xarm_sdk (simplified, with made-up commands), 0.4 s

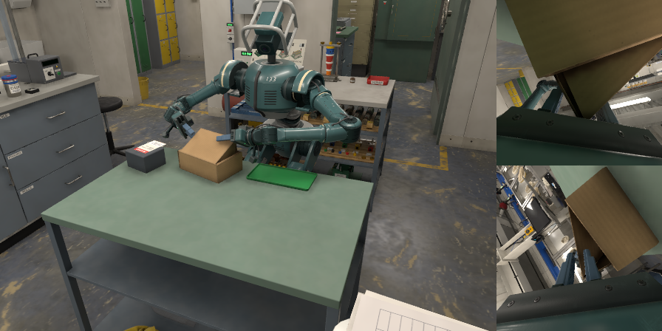R 484 -80 120, 30 94 -16, -42 -2 -91, 18. L 455 67 121, 15 -95 -27, 85 -2 53, 51. Base. Camera 1467 1010 706, -69 -56 -45, -62 78 -3
right.set_servo_cartesian([483.9, -80.2, 120.1, -99.7, 22.8, -21.5])
right.set_gripper_position(139)
left.set_servo_cartesian([455.2, 67.4, 121.0, 116.9, 53.4, 31.1])
left.set_gripper_position(397)
base.move(0.0, 0.0, 0.0)

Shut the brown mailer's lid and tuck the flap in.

right.set_servo_cartesian([484.5, -123.2, 122.7, -99.7, 22.9, -21.4])
left.set_servo_cartesian([446.2, 65.2, 112.2, 125.9, 56.7, 39.9])
left.set_gripper_position(586)
